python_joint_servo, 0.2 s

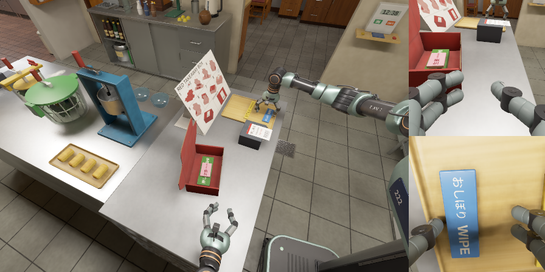R joints 15 58 65 56 -90 -10, 432 -650 32, 1 0 -100, 98 -20 1, 77, tips 0 -47 145, 12 46 146, -12 47 146. L joints 25 -1 77 71 -94 11, 549 4 117, -1 -95 -31, -100 1 -1, 30, tips 0 25 146, 12 -23 146, -12 -22 147. Torso joints 737. Base. Camera 535 243 796, 19 -62 -76, -96 -28 -1
right.servo_j([0.258, 1.018, 1.128, 0.970, -1.571, -0.171])
right.gripper.move(0.077)
right.move_thumb(0.000, -0.047, 0.145)
right.move_index(0.012, 0.046, 0.146)
right.move_middle(-0.012, 0.047, 0.146)
left.servo_j([0.436, -0.023, 1.336, 1.237, -1.633, 0.184])
left.gripper.move(0.030)
left.move_thumb(0.000, 0.025, 0.146)
left.move_index(0.012, -0.023, 0.146)
left.move_middle(-0.012, -0.022, 0.147)
torso.move(0.737)
base.move(0.000, 0.000, 0.000)

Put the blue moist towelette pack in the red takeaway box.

right.servo_j([0.281, 0.994, 1.099, 0.941, -1.567, -0.188])
right.move_thumb(0.000, -0.048, 0.145)
left.move_thumb(0.000, 0.025, 0.145)
left.move_middle(-0.012, -0.023, 0.147)
